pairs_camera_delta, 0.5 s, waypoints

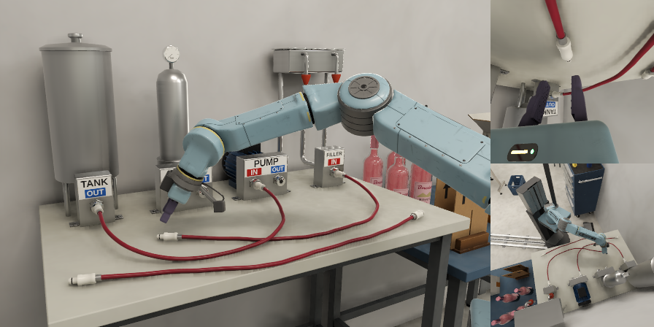R -176 116 926, -50 82 27, 6 34 -94, 36. Base. Camera 392, 0 -97 -23

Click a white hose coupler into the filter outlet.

position x=+11 y=+9 z=-3 rotation rx=-6.3 ry=+4.7 rz=-0.7 | base forward=+0 left=+0 turn_left=+0.0
